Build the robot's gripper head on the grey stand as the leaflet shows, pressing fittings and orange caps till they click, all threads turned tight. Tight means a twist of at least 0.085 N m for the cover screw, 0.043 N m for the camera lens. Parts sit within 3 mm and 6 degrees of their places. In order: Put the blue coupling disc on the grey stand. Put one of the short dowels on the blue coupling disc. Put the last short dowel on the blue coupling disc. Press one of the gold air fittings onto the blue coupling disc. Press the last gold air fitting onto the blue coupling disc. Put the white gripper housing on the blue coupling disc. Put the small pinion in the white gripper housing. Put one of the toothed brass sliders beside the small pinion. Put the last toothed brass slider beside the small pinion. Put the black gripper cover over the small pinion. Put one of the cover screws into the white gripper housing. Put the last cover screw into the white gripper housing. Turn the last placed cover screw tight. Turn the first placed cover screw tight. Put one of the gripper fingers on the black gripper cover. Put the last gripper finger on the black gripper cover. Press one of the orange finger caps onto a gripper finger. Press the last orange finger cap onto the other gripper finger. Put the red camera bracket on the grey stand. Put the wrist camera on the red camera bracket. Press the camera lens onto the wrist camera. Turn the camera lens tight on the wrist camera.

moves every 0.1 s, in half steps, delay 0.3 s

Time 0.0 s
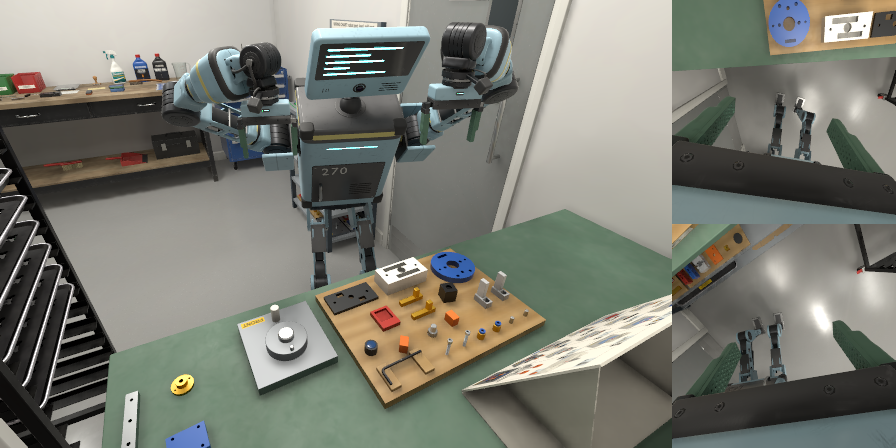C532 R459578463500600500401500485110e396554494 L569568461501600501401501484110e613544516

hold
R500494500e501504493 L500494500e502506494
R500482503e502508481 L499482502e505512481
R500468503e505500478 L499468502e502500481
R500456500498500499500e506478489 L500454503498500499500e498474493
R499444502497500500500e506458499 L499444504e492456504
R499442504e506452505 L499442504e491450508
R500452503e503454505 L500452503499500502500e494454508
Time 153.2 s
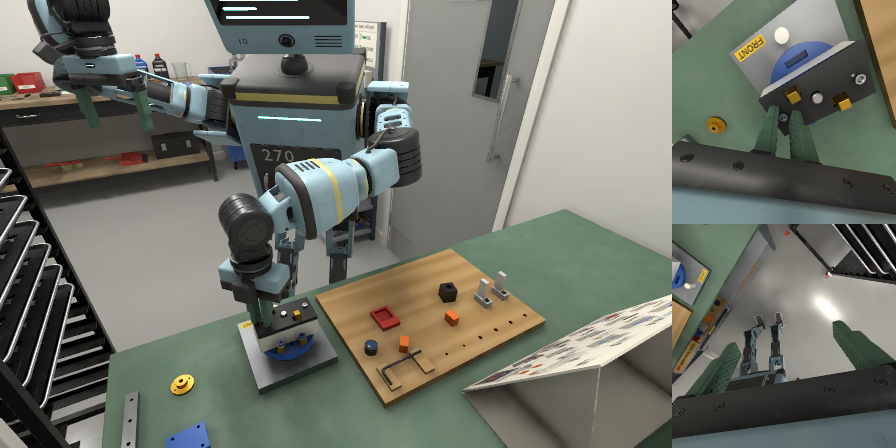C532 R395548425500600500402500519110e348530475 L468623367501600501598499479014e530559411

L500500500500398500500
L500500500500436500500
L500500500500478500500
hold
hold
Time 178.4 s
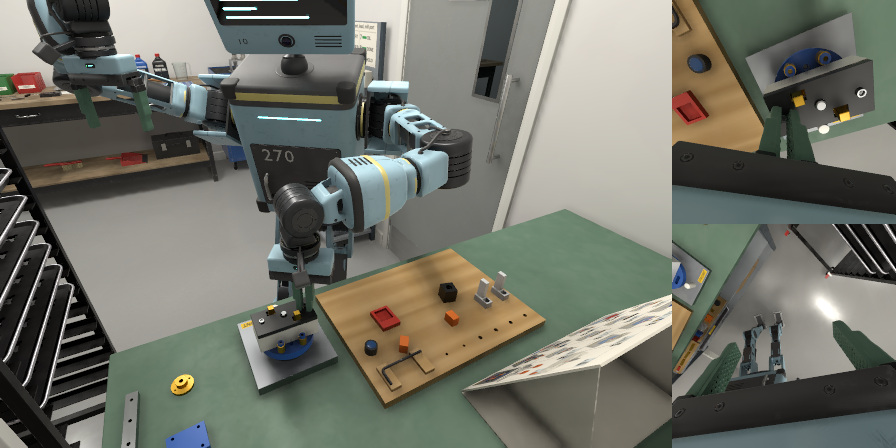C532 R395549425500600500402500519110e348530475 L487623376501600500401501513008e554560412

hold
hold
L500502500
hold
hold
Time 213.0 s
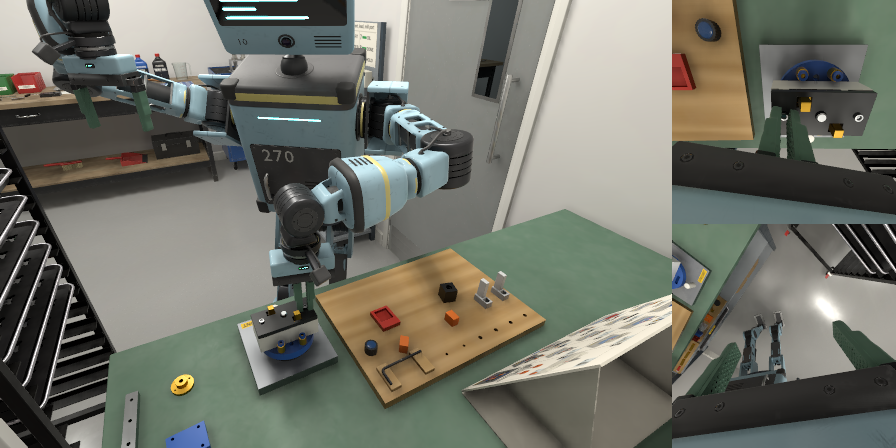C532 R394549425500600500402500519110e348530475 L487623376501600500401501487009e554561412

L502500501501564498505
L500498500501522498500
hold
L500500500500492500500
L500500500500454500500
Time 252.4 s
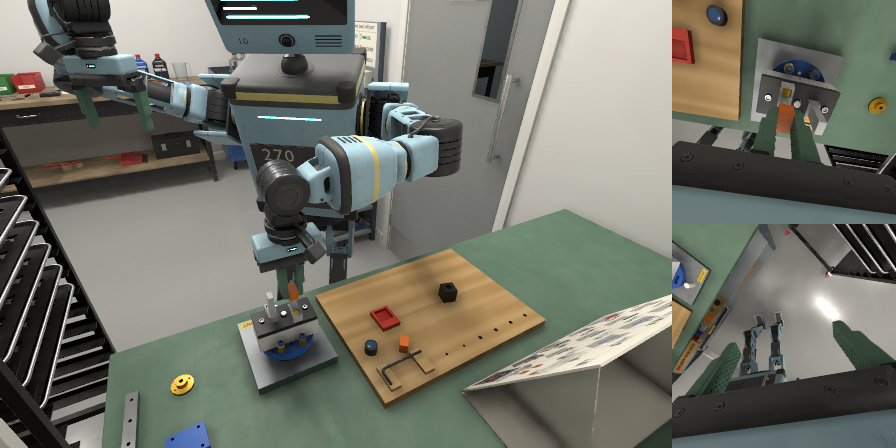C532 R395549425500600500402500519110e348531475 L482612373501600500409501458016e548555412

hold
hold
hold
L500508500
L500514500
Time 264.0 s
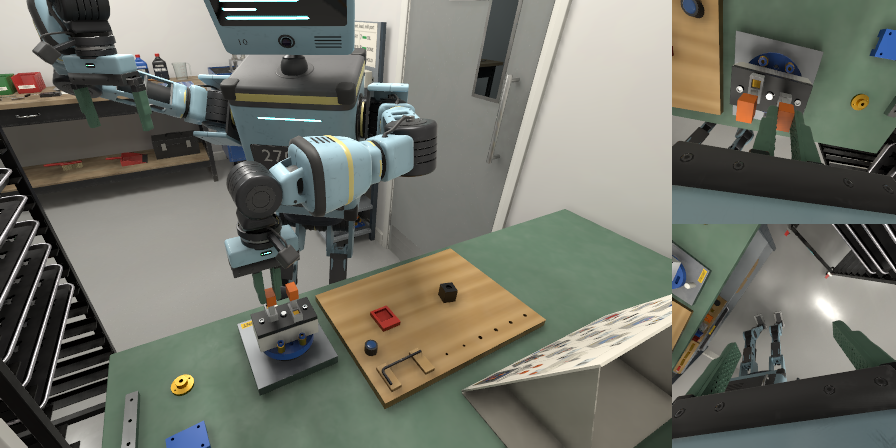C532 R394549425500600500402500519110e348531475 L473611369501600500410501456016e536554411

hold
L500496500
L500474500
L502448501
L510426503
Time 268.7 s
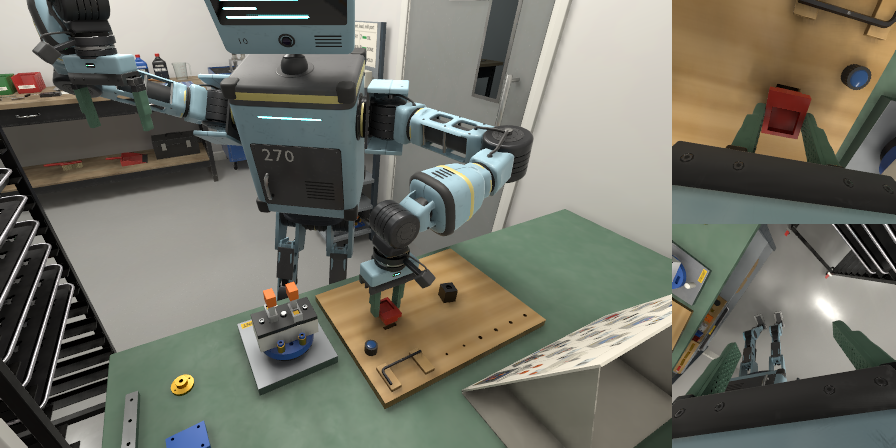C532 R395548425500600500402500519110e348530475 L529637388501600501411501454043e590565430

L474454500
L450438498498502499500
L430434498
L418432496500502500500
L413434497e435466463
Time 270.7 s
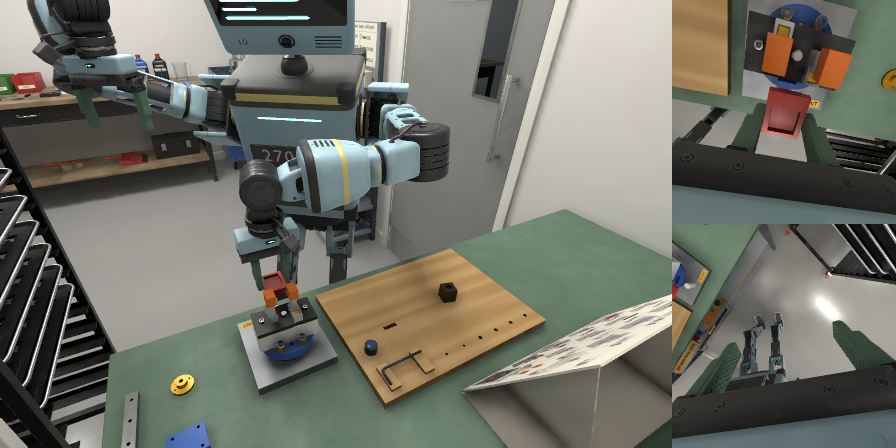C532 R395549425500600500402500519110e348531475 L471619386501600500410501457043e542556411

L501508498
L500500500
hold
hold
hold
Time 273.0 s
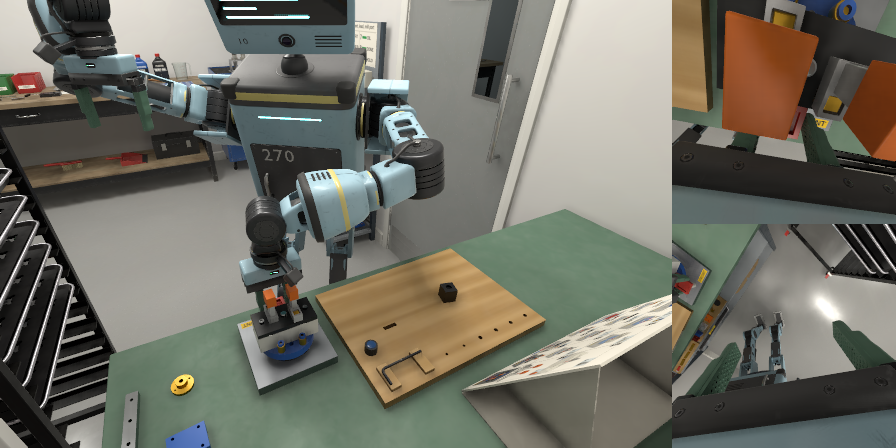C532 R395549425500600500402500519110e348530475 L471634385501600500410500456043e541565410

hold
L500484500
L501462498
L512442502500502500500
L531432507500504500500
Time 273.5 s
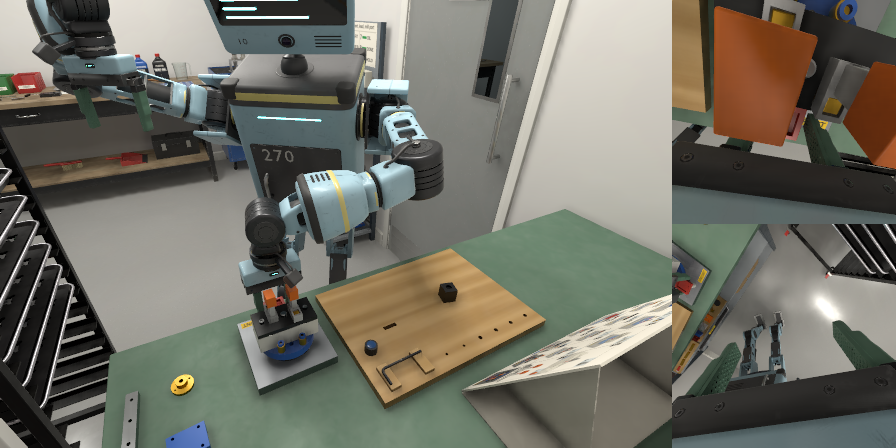C532 R394549425500600500402500519110e348531475 L470634385501600500411501455050e541565410

L558442511500506500489
L584470517500508500500
L599494521500508500500
L603504519501508498500e598494528
L603508519501510498500e593496534
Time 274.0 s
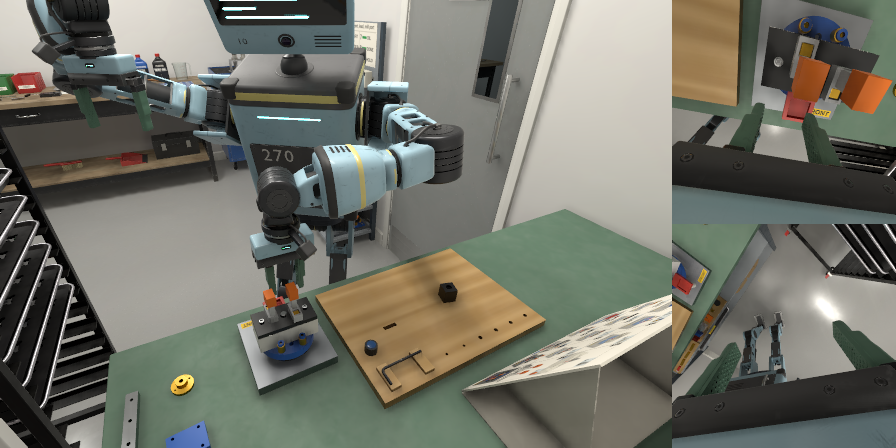C532 R394549425500600500402500519110e348530475 L480620387500600499409500458040e549558411

L603510522501510498500e594504542
L602508520500508500500e592506548
L605510520501508498500e588506553
L603512519501508498500e582508558
L601508517500508500500
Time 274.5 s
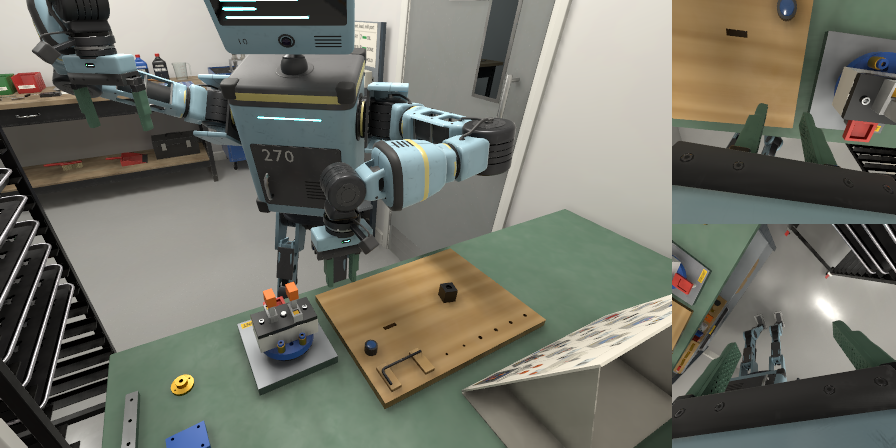C532 R394548425500600499402500519110e348530475 L508621393500600499406500466039e576557420

L602510520501508498500
L603512522501510498500
L603510519500510500500
L603512519500508500500
L597516519501508498500
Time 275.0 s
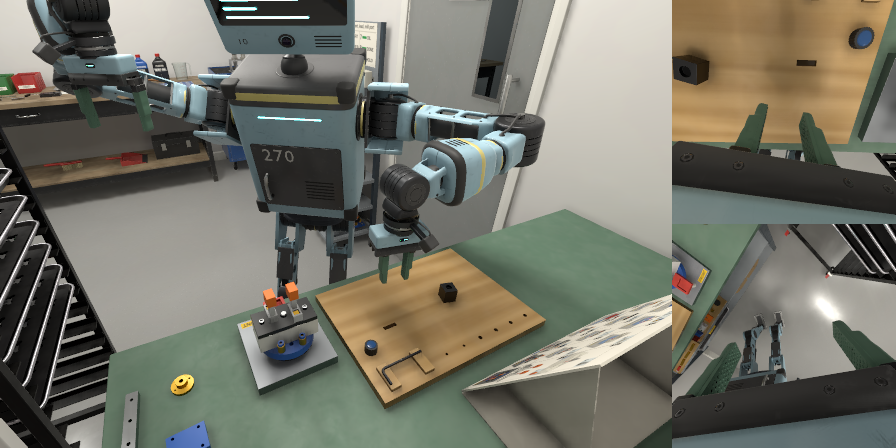C532 R394549425500600500402500519110e348531475 L536624399500600500404500474039e598560438

L591522517501506498500
L572528512
L549532509
L525526504
L510512500
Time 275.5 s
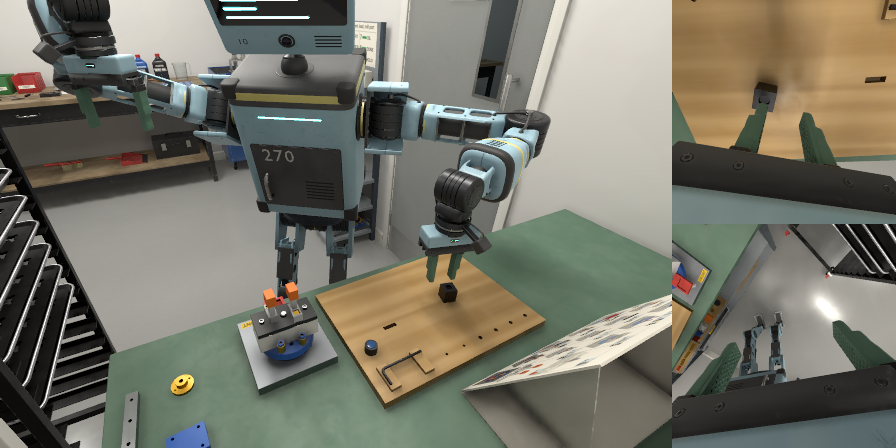C532 R395549425500600500402500519110e348531475 L563628404500600500402500481039e613563459

hold
hold
L496508502501502498500
L496518502
L497530500501500498500
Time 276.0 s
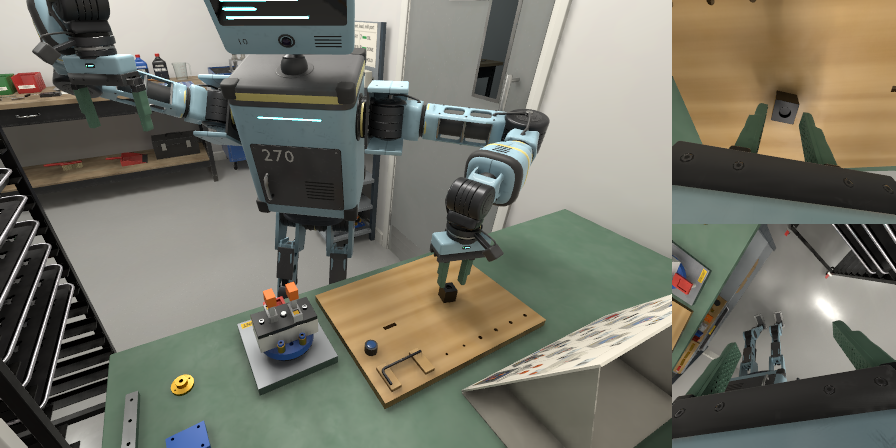C532 R394549425500600500402500519110e348531475 L567633405500600500402500481039e615565464

L500536500
L500528500
L499512502
L499504502
hold
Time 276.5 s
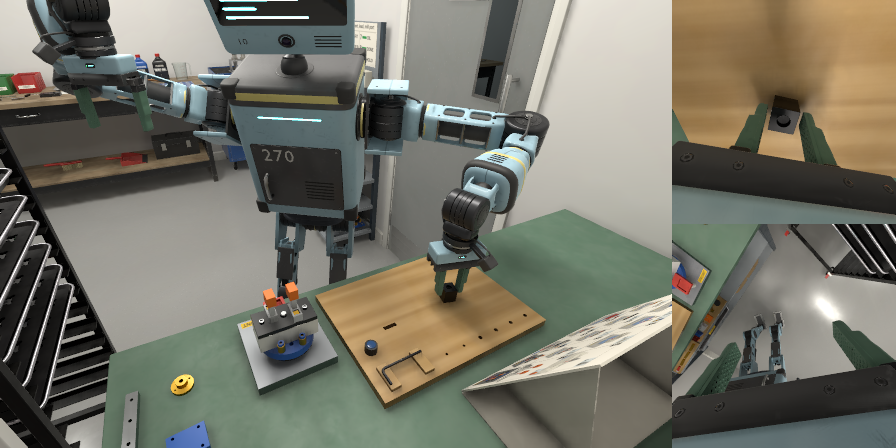C532 R394549425500600500402500519110e348531475 L567639405502600501402502481039e614565462

hold
L500500500500500500461
hold
hold
hold
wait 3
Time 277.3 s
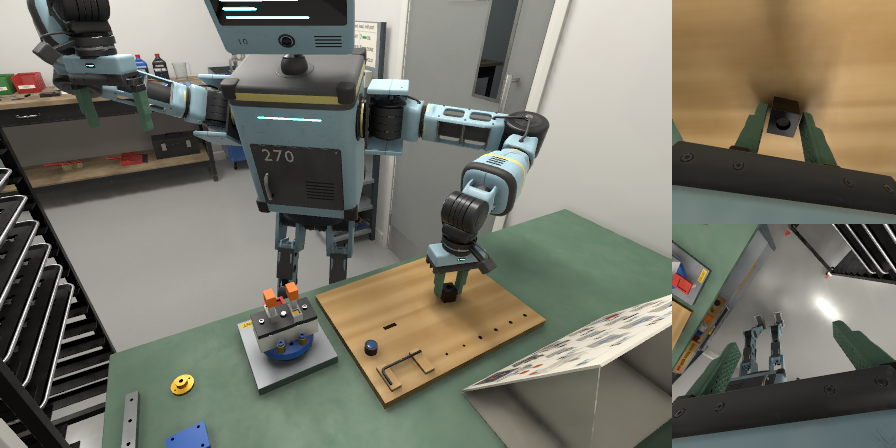C532 R394549425500600500402500519110e348531475 L567640405502600501402502481038e614566462

L501494498
L501490498
L500486500
L499486502
L500488500
L500492500
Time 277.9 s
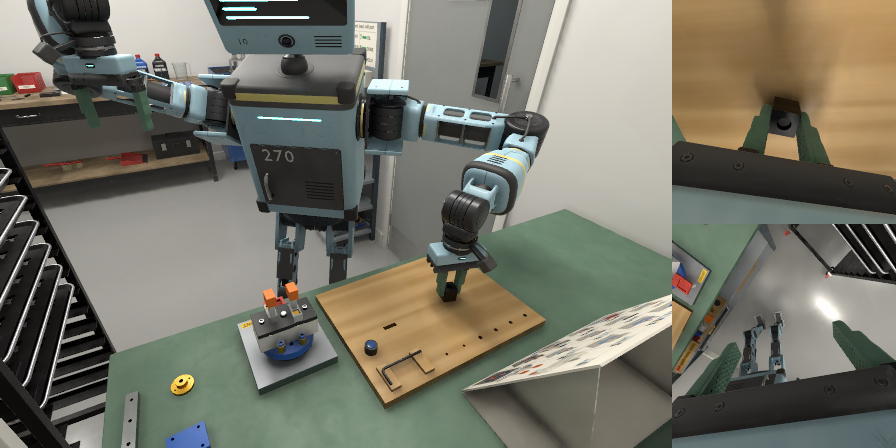C532 R395549425500600500402500519110e348531475 L567639405502600501402502481029e614566462

hold
hold
hold
L487482497500496500500
L467464494500494500500
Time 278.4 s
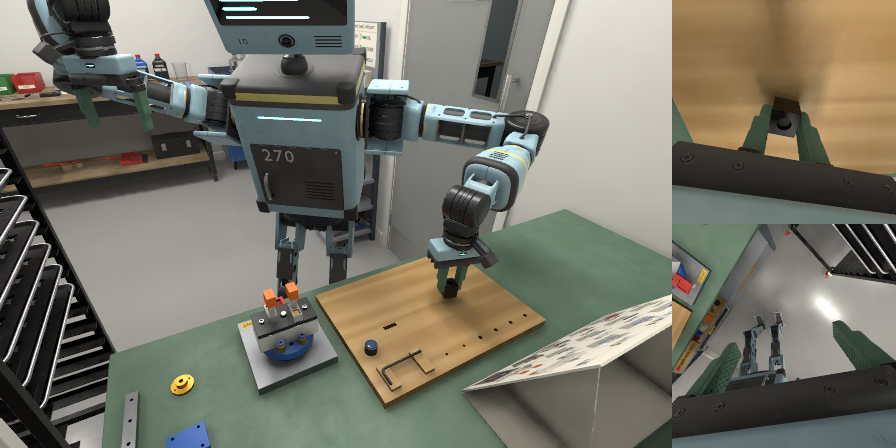C532 R394549425500600500402500519110e348531475 L567637405502600501402502481029e614565462

L440460488500492500500e481486459
L417466485500492500500e471482441
L406472483500494500500e460482429
L400478484502494501500e451486424
L400478481500492503500e445486425
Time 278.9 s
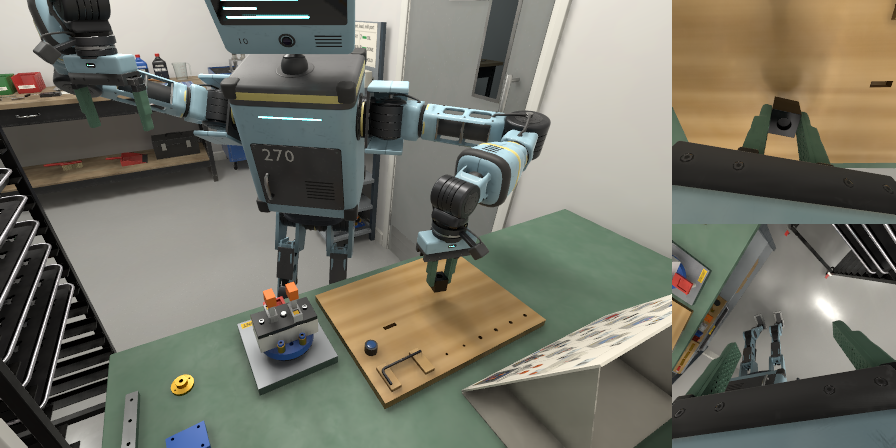C532 R395548425500600500402500519110e348530475 L557630403501600501403501476029e612564458

Re500496503 L403480483499492502500
L401480482500492500500
L400478481499492502500
L403486483500492500500
L401482482499492502500
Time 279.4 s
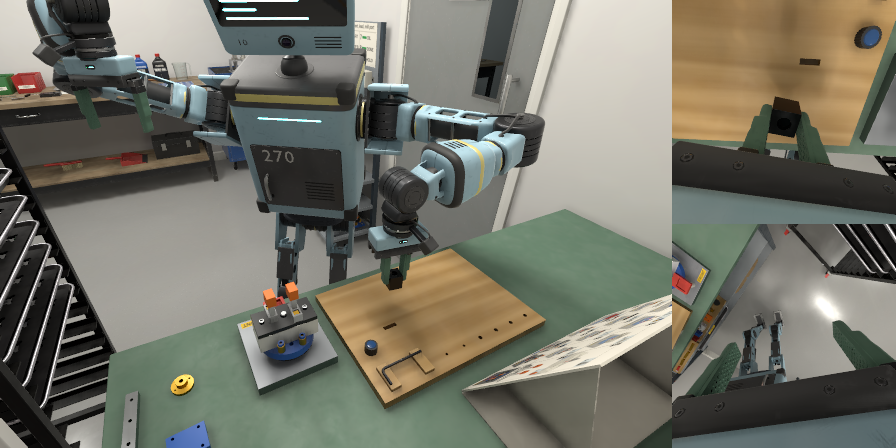C532 R394549425500600500402500519110e348531475 L533625399501600501404501470029e598560437

L401482482499494502500
L403482483500494500500
L401482482499492502500
L401484482499492502500e410488468
L400488481e405488472
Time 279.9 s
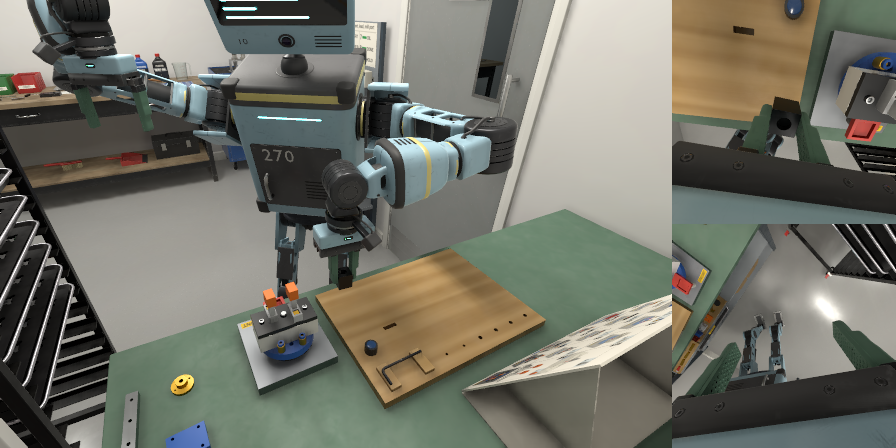C532 R395549425500600500402500519110e348530475 L503619393501600501407501463029e577557421

L403494481499498502500
L419516486
L439532490
L467544494
L491542498
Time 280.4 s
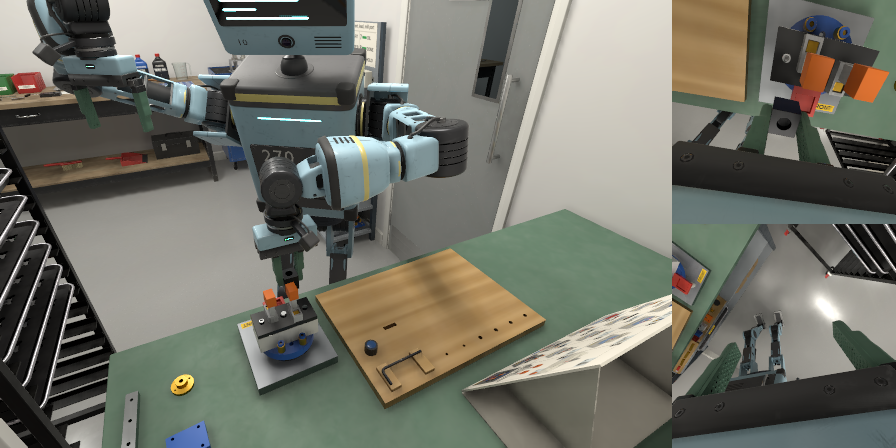C532 R394549425500600500402500519110e348530475 L476616387501600500409501458029e551555412

L501526498
L503508500
hold
hold
L498504499500496497500
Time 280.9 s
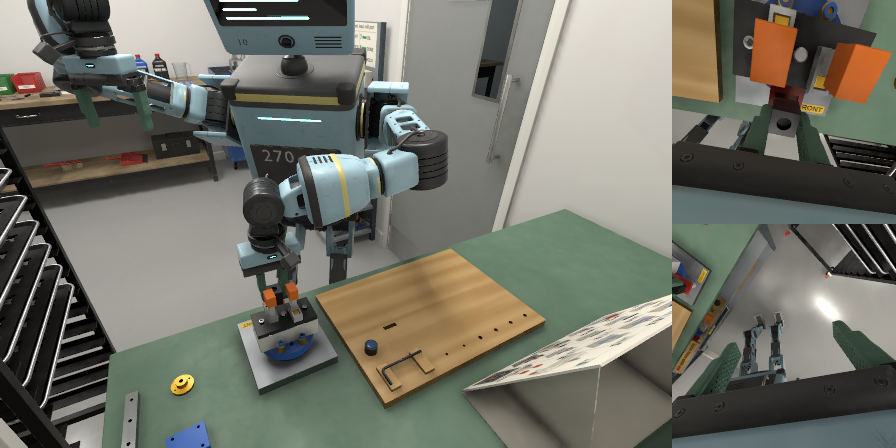C532 R395549425500600500402500519110e348530475 L470625386500600500409500459029e542560410

L498508499500494497500
L498508499
L498508499
L500508500
L500508500
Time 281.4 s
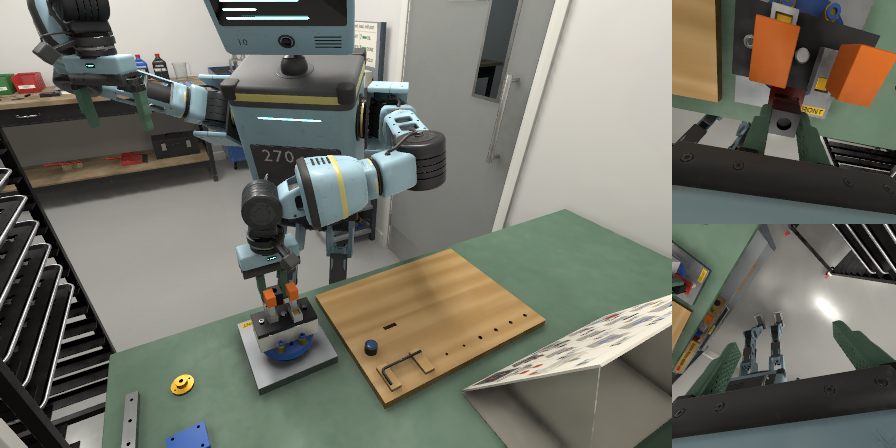C532 R394549425500600500402500519110e348530475 L470626386501600500410501456029e541560410

L500508500
L500510500
L500510500
L500506500
hold
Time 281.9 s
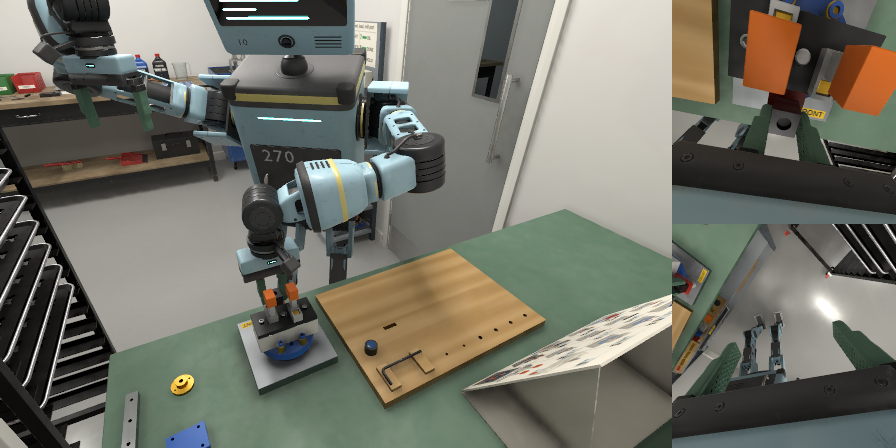C532 R395549425500600500402500519110e348530475 L470628386501600500410501456029e541562410

hold
L500502500500500500510
L500502500500500500506
L500496500
L500472500
L500446500
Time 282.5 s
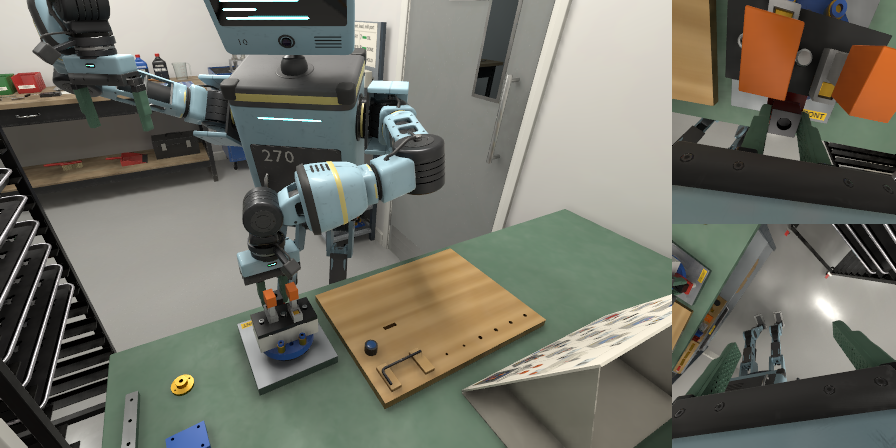C532 R395549425500600500402500519110e348530475 L470630386501600500410501456038e541562410

L500418500
L500402500500498500500
L505402497500494500500e504444508
L515418494501486498500
L534450486501476498500
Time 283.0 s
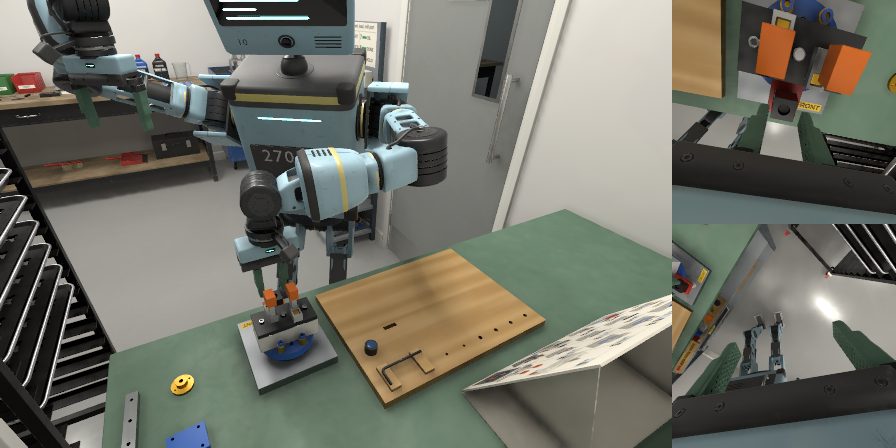C532 R395549425500600500402500519110e348530475 L470619386501600500410501456035e542557411

L552484480500470500500
L560502476500468500500
L560506476500466500500
L559512478501466498500
L559514478501466498500
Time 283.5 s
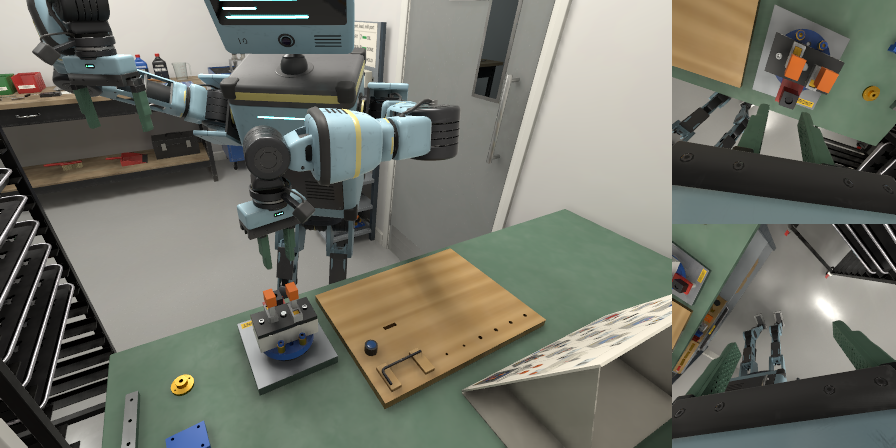C532 R394549425500600500402500519110e348530475 L477601383502600500419501442035e547548413

L560516476500466500500
L560518476500466500500
L559518478500466500500
L557518477500466500500
L556520478500468500500
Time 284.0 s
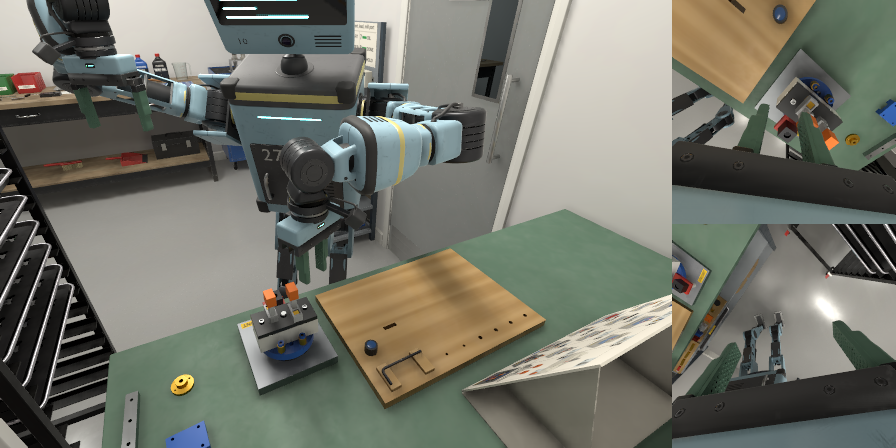C532 R394549425500600500402500519110e348530475 L494604377502600501442501419035e560550415

L556522478500468500500e534506512
L556526478500466500500e530506511
L552530480500466500500
L542542483500470500500
L530562488501474498500
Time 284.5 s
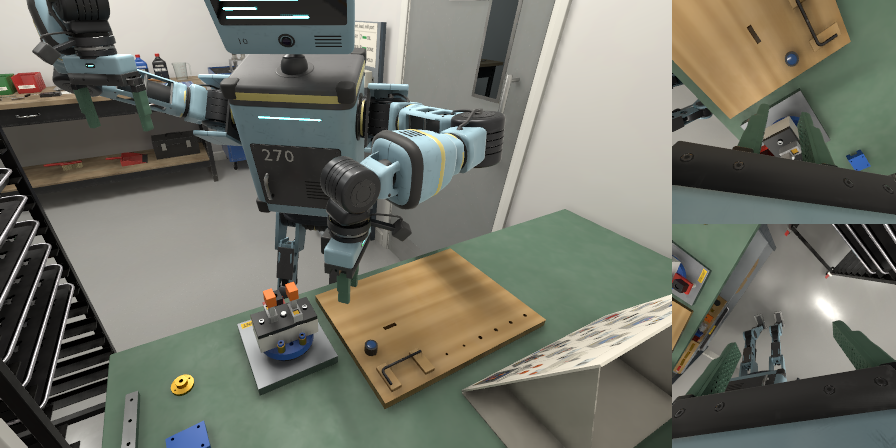C532 R394549425500600500402500519110e348530475 L510610371501600501471502404035e570552418

L513578493500484500500
L504588498
L500576500
L499554502
L499528502
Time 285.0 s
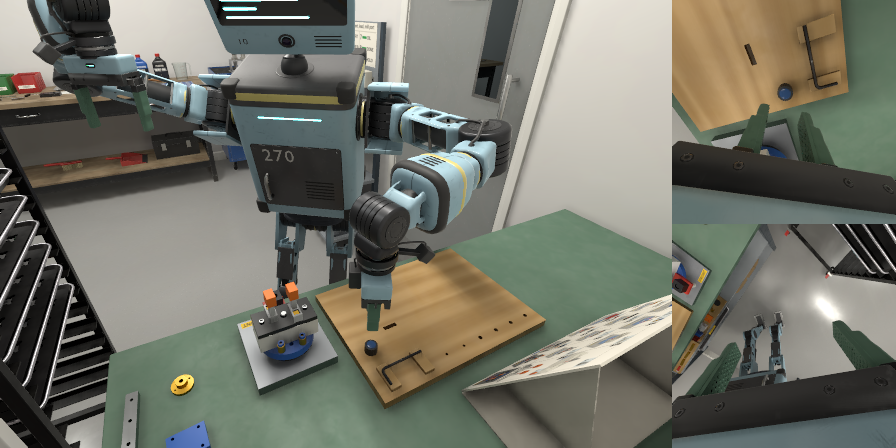C532 R395549425500600500402500519110e348530475 L519624368501600502496502400035e574559419

hold
hold
L500508500
L501516498497502500500
L501524498
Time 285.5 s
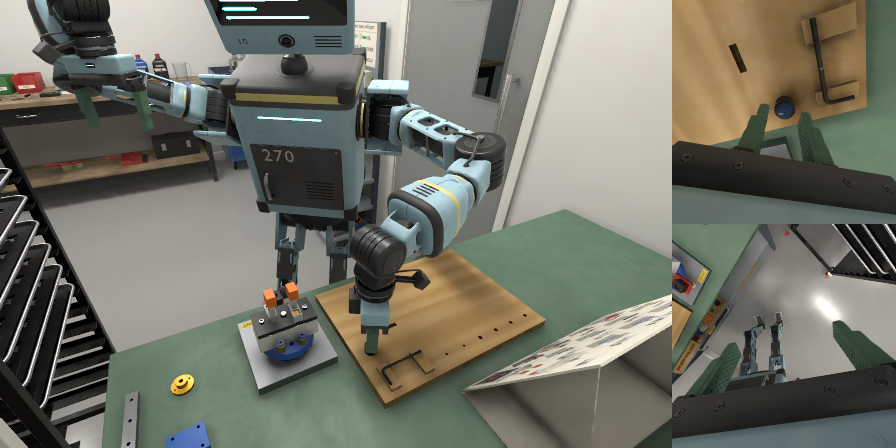C532 R395549425500600500402500519110e348530475 L519637368501600502496502400035e573565419

L501524498
L500518500
L500510500
hold
hold
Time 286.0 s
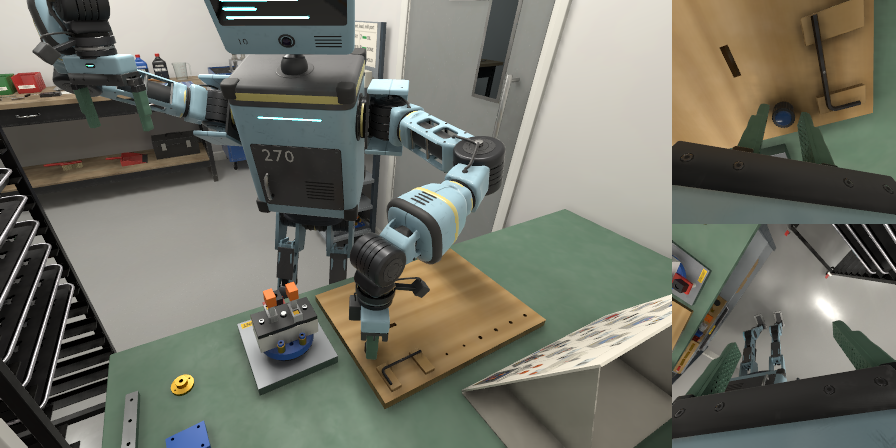C532 R395549425500600500402500519110e348530475 L520641367501600501495501400035e573567419

L500500500500500500464
hold
hold
hold
L500498500
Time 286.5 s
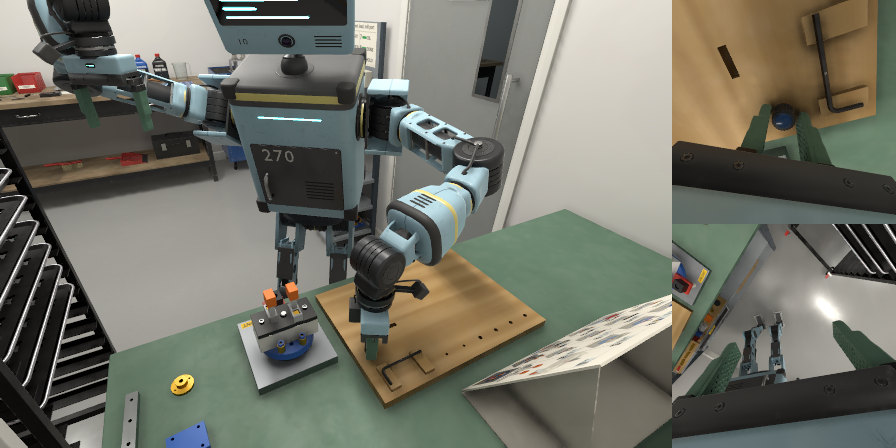C532 R395549425500600500402500519110e348530475 L520643368501600500495501400031e573568419

L500494500
L500490500
L500484500e498486499
L500480500
L500484500
L500490500
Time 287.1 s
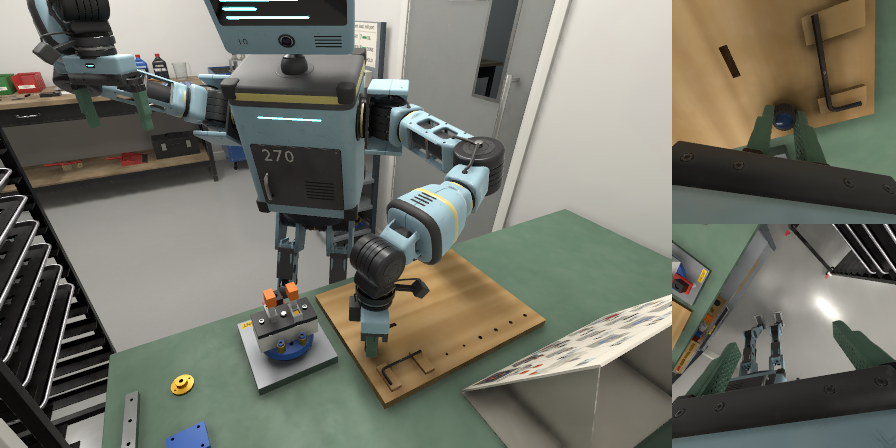C532 R394549425500600500402500519110e348530475 L520642367501600500495500400024e573567419

hold
hold
hold
L500474500
L499448502500498500500
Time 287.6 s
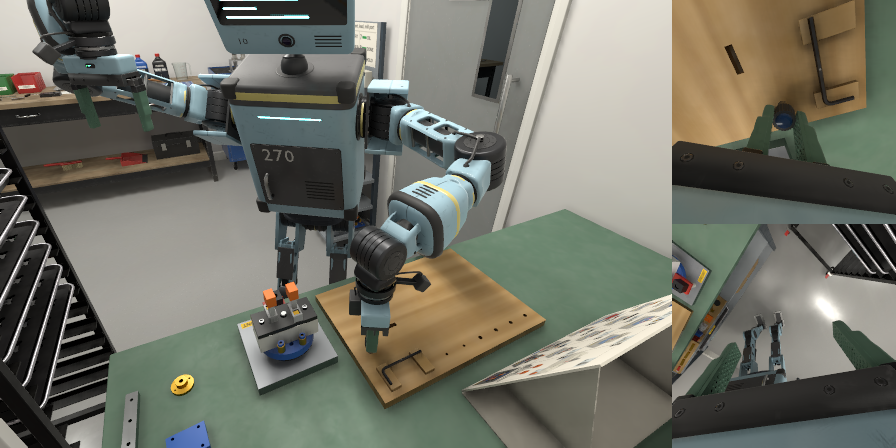C532 R395549425500600500402500519110e348530475 L520638367501600500495500400024e573565419

L489434504500488500500
L477434510500478500500
L463438514500472500500
L455448518501468498500
L447456519502468501500
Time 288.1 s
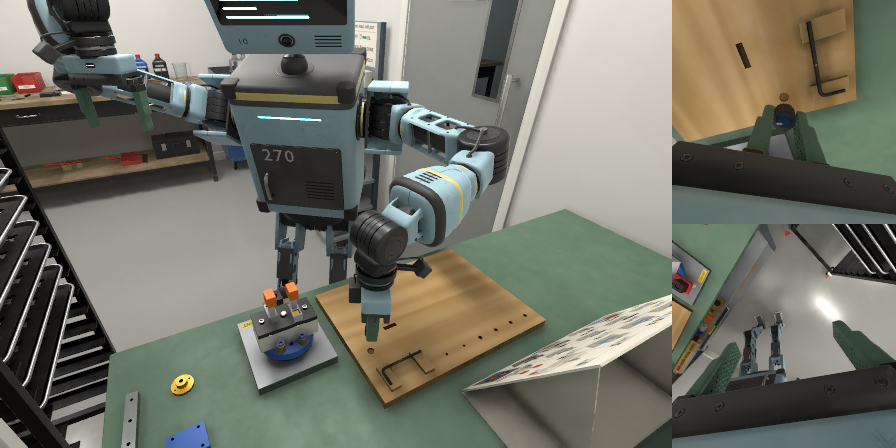C532 R395548425500600500402500519110e348530475 L519631368501600500497500400024e574561419

L444458522502468501500
L444460522500468500500e465470490
L443462523500468500500
L441462522500466500500
L441464522502466501500
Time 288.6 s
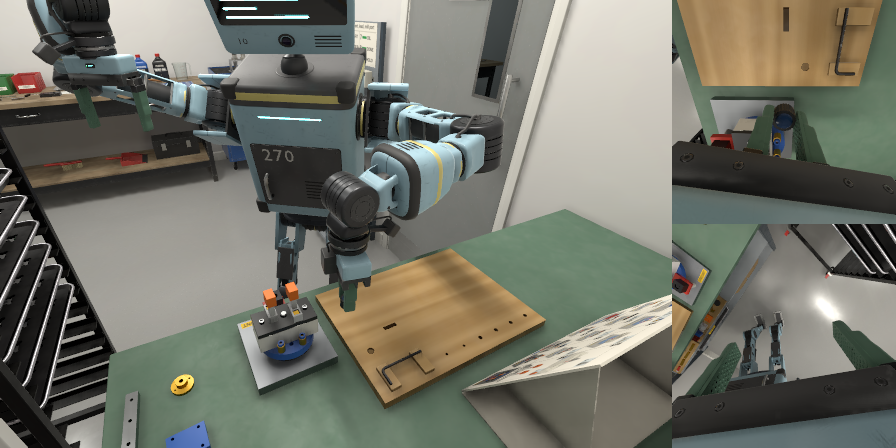C532 R394549425500600500402500519110e348530475 L506615372500600501528501404024e568554417

L441464522500468500500
L443464523500468500500
L440464524500468500500
L440468524500468500500
L437472524500466500500
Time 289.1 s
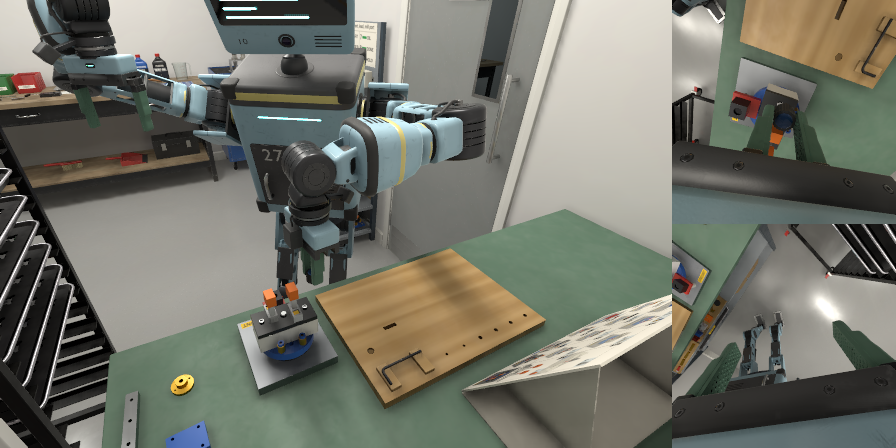C532 R395549425500600500402500519110e348530475 L490604378501600501556500417024e557547415

L441484522502468501500
L456524516502476501500
L475564508500484500500
L492588504e492534491
L499588502
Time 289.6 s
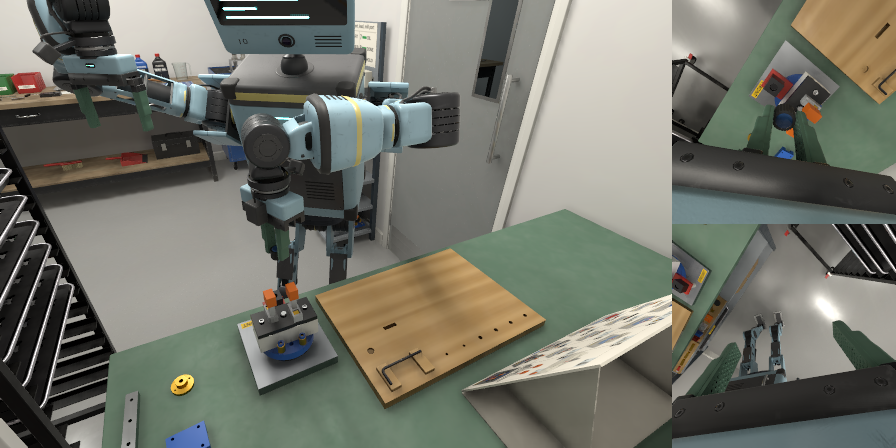C532 R394549425500600500402500519110e348530475 L473597385500600501579500439024e544542413

L500572500
L500550500499500502500
L500528500
L500508500
hold
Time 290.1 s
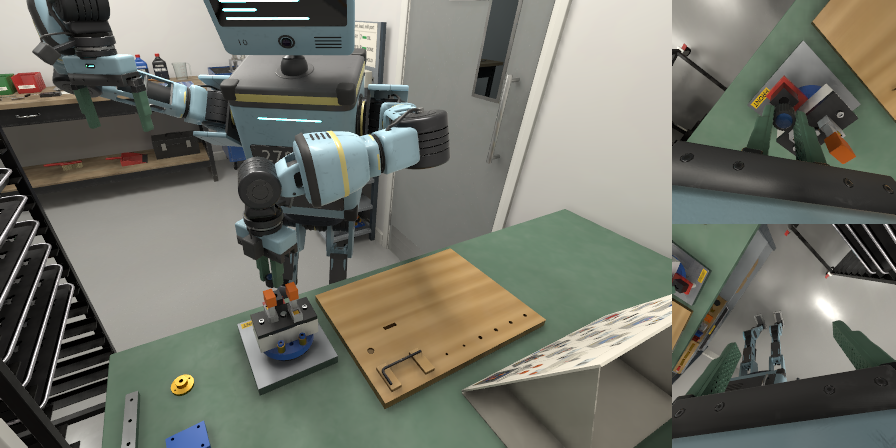C532 R395549425500600500402500519110e348530475 L470617386501600501583500444024e541551411

hold
L502504501498502499500
L502508501
L500508503500502497500
L500508500
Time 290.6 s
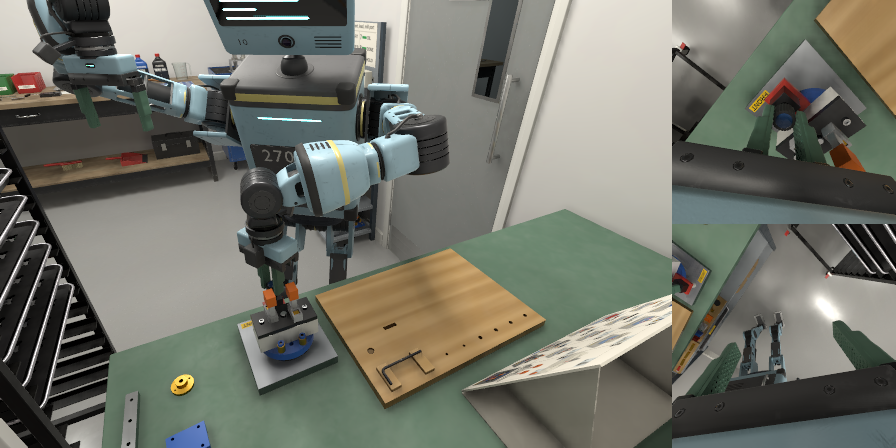C532 R394549425500600500402500519110e348530475 L470620386500600500583500444024e541553411

L500508500
L500508500
L500506500
L500506500
hold
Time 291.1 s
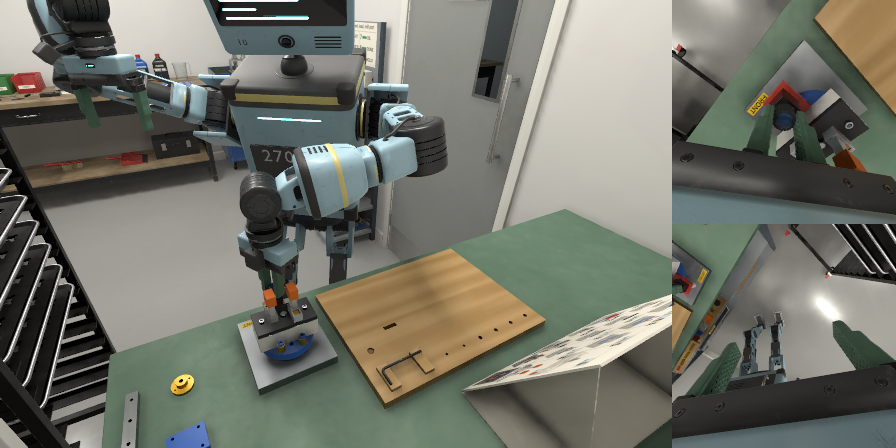C532 R394549425500600500402500519110e348530475 L470623386502600500582499443024e541554411

hold
L500504500500542500500
L500504500500586500500
L500504500500602500500
L500504500500604500500
L500504500500602500500e500502500
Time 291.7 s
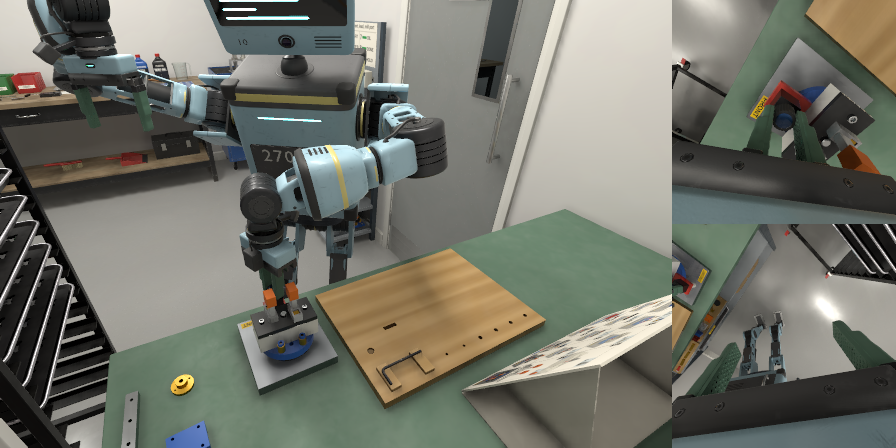C532 R395549425500600500402500519110e348530475 L470623386502600500568499427024e541555411

L500504500500602500500
L500504500500602500500
L500504500501604498500
L500504500501604498500
L500504500500602500500
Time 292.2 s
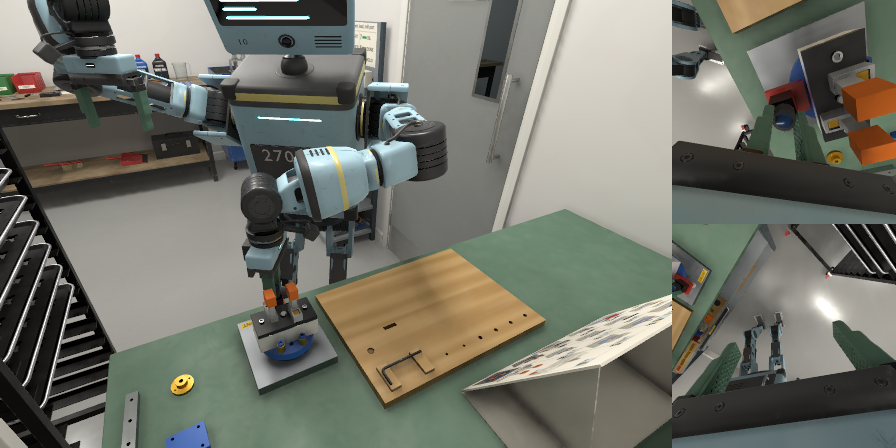C532 R395548425500600500402500519110e348530475 L470623386501600499488500401024e541556411

L500504500500602500500
L500504500500604500500e500500500
L500504500500604500500
L500504500500604500500
L500504500500604500500
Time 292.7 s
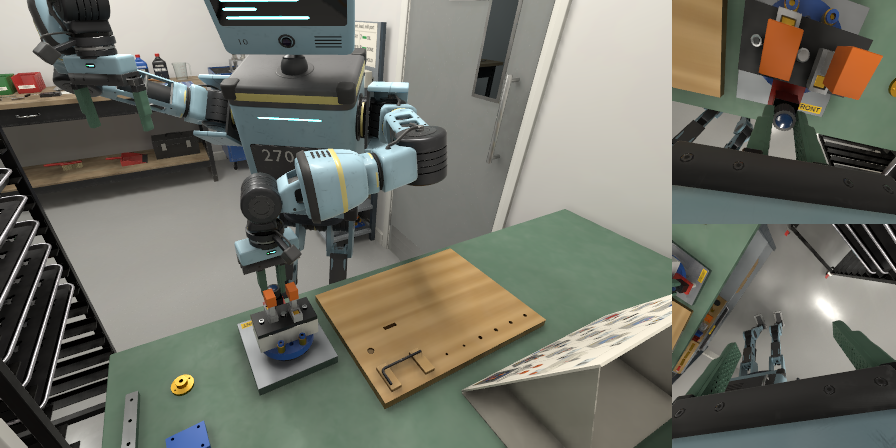C532 R395549425500600500402500519110e348530475 L470623386501600500412501453024e541558411

L500504500501602498500
L500504500501602498500
L500504500500596500510
L500502500500560500507
L501500498500514500500
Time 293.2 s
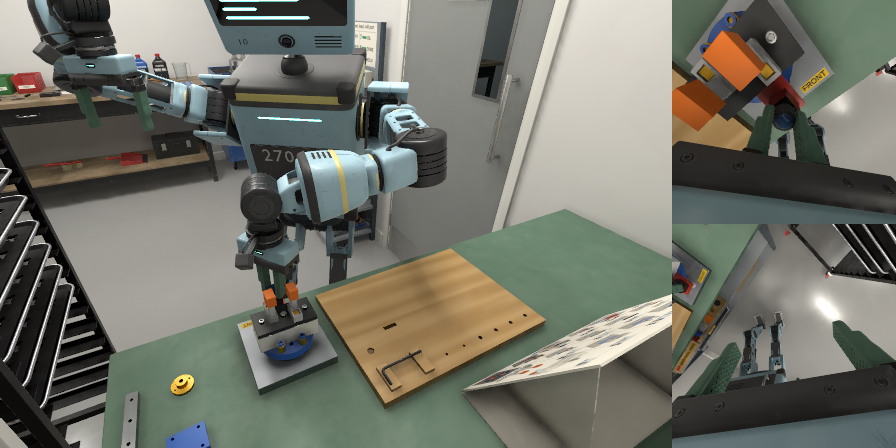C532 R395549425500600500402500519110e348530475 L470623386502600500416501555024e542559410

L501498498500458500500e500490500
L500500500500412500500
L499500502500394500500
L500500500499390502500
L500500500499390502500
